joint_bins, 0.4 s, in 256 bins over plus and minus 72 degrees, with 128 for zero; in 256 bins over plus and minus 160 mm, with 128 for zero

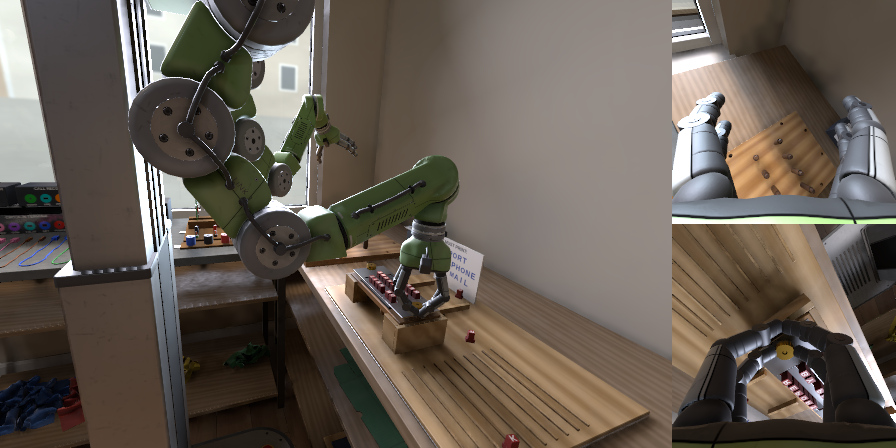R joints -6 -29 53 87 124 142 -15, 397 -167 102, 0 0 -100, -82 58 0, 0, tips 19 -7 142, 18 4 141, -18 18 146, -18 -17 146. L joints 42 4 35 103 145 109 -106, 499 572 352, 59 52 -62, 78 -57 26, 126, tips 18 74 147, 18 -74 147, -18 -74 147, -18 74 147. Torso joints 762. Base. Camera 26 -619 425, 36 89 -27, 93 -36 5

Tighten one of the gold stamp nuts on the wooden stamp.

124 134 115 139 122 136 211 9 128 125 129 128 131 129 128 132 129 128 125 130 128 128 128 128 128 128 128 255 128 128 128 128 128 128 128 128 128 128 128 128 128 128 128 128
